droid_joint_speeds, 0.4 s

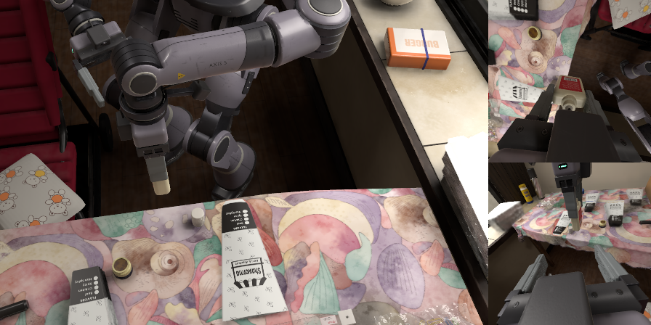R joints 71 10 -98 100 21 -27 54, 395 183 155, 29 86 -41, 95 -32 0, 94. L joints 76 55 -74 89 82 -94 -8, 486 343 155, 1 -1 -100, -66 -75 0, 57. Torso joints 301. Camera 811 748 833, -48 -33 -81, -58 81 1

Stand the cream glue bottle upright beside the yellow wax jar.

[0.00, 0.00, 0.00, 0.00, 0.00, 0.00, 0.00, 0.00, -0.05, -0.14, 0.09, -0.38, -0.09, 0.00, 1.19, 0.49, 0.000]
